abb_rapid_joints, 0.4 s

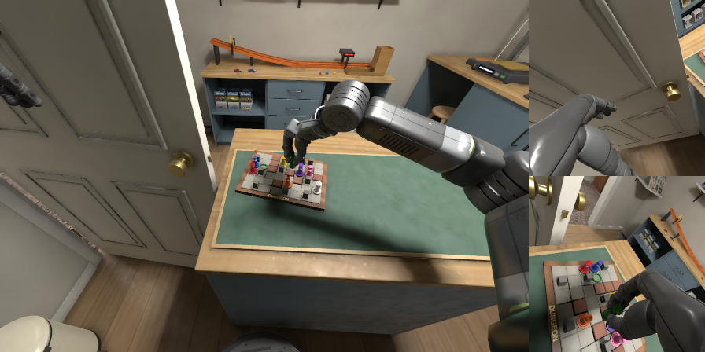R joints 90 47 -73 105 68 -74 37, 538 -156 973, 0 0 -100, 93 37 0, 5, tips 15 36 124, 25 56 126, 6 56 125, -10 43 56, -22 42 51. L joints 119 65 -65 107 -92 104 -140, 427 323 1190, 0 0 -100, -100 0 0, 96, tips 15 12 123, 21 -106 124, 4 -106 125, -13 -107 122, -28 -104 102. Torso joints 239. Base. Camera 122 -11 1330, 71 -10 -70, -13 -99 1
T_ROB_R: MoveAbsJ [89.6,46.6,-73.0,105.4,68.1,-73.6,36.7], vmax, fine, tool0;
T_ROB_R: g_MoveTo 4.7;
T_ROB_R: Set_thumb [14.5,36.0,124.3];
T_ROB_R: Set_index [24.9,55.6,126.0];
T_ROB_R: Set_middle [5.9,55.8,124.5];
T_ROB_R: Set_ring [-9.8,42.9,55.7];
T_ROB_R: Set_little [-21.9,41.6,51.1];
T_ROB_L: MoveAbsJ [119.0,65.0,-65.3,106.7,-91.9,103.6,-139.8], vmax, fine, tool0;
T_ROB_L: g_MoveTo 96.0;
T_ROB_L: Set_thumb [15.1,12.0,123.1];
T_ROB_L: Set_index [21.1,-105.6,124.2];
T_ROB_L: Set_middle [4.0,-106.2,125.3];
T_ROB_L: Set_ring [-12.6,-106.9,121.5];
T_ROB_L: Set_little [-28.2,-104.4,102.2];
Set_torso [239.2];
Set_base [0.0,0.0,0.0];

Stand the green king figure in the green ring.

T_ROB_R: MoveAbsJ [89.7,31.0,-77.0,89.8,59.3,-72.9,45.1], vmax, fine, tool0;
T_ROB_R: g_MoveTo 0.0;
T_ROB_R: Set_thumb [17.2,49.0,120.4];
T_ROB_R: Set_index [22.2,47.0,123.0];
T_ROB_R: Set_middle [6.0,52.2,122.9];
T_ROB_R: Set_ring [-9.8,43.2,55.2];
T_ROB_R: Set_little [-21.6,41.9,51.2];
T_ROB_L: MoveAbsJ [119.0,65.1,-65.3,106.7,-91.8,103.6,-139.7], vmax, fine, tool0;
